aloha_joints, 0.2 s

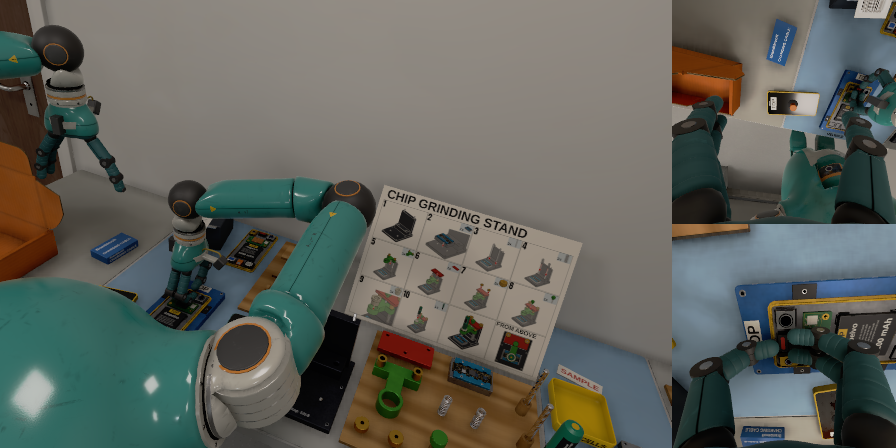R joints 129 46 -89 113 -80 77 104, 416 -9 22, 0 0 -100, -98 18 0, 10, tips 0 -14 130, 12 12 131, -12 13 131. L joints 153 81 -90 108 -57 100 -30, 436 213 242, 0 0 -100, 0 -100 0, 126, tips 0 75 145, 12 -74 147, -12 -74 147. Torso joints 341. Base. Camera -237 -314 687, 84 4 -54, 14 -98 16
[2.674, 1.420, -1.579, 1.891, -0.993, 1.753, -0.517, 1.00, 0.000, 0.075, 0.145, 0.012, -0.074, 0.147, -0.012, -0.074, 0.147, 2.255, 0.807, -1.545, 1.981, -1.402, 1.348, 1.813, 0.08, 0.000, -0.014, 0.130, 0.012, 0.012, 0.131, -0.012, 0.013, 0.131, 0.341, 0.000, 0.000, 0.000]

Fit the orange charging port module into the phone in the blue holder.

[2.674, 1.420, -1.579, 1.892, -0.993, 1.753, -0.517, 1.00, 0.000, 0.075, 0.145, 0.012, -0.074, 0.147, -0.012, -0.074, 0.147, 2.270, 0.814, -1.531, 1.979, -1.381, 1.363, 1.808, 0.08, 0.000, -0.013, 0.130, 0.012, 0.012, 0.131, -0.012, 0.013, 0.131, 0.341, 0.000, 0.000, 0.000]
